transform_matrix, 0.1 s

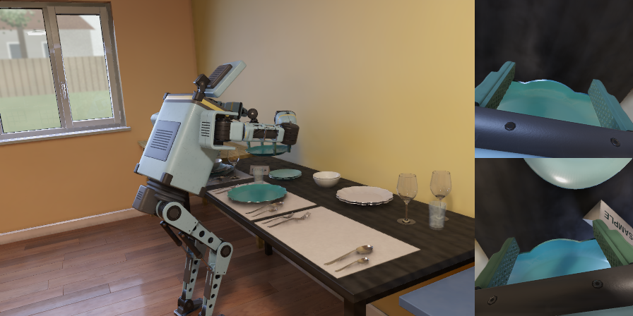R 577 -115 130, 2 10 -99, -99 15 -1, 91. L 621 172 130, -1 -8 -100, 99 -14 0, 91. Base. Camera -942 -1701 566, 59 78 -21, 79 -61 -7
right matrix: -0.148 -0.989 0.021 0.577 -0.984 0.149 0.099 -0.115 -0.101 -0.006 -0.995 0.130; gripper: 0.091
left matrix: 0.143 0.990 -0.010 0.621 0.986 -0.143 -0.080 0.172 -0.081 0.001 -0.997 0.130; gripper: 0.091
base: 0.000 0.000 0.000

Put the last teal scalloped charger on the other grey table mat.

right matrix: -0.138 -0.990 0.028 0.575 -0.980 0.140 0.139 -0.105 -0.141 -0.008 -0.990 0.134; gripper: 0.090
left matrix: 0.157 0.987 -0.015 0.617 0.979 -0.158 -0.127 0.155 -0.127 0.005 -0.992 0.134; gripper: 0.090
